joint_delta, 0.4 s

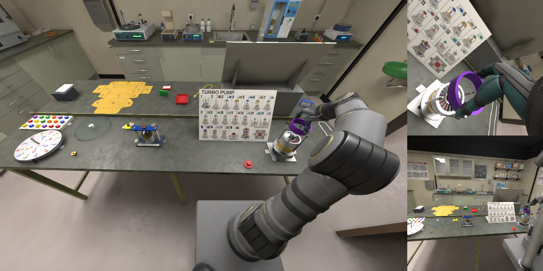R joints 54 20 12 87 24 47 -56, 469 -298 232, -1 -5 -100, 100 -2 -1, 81, tips 12 -11 103, 17 82 105, 3 83 106. Torso joints 570. Base. Head 0 50. Camera 17 158 688, 64 0 -77, 0 -100 0

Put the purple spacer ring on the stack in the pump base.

R504505502519508480485486t500520504i499483501m501495500 B500500500
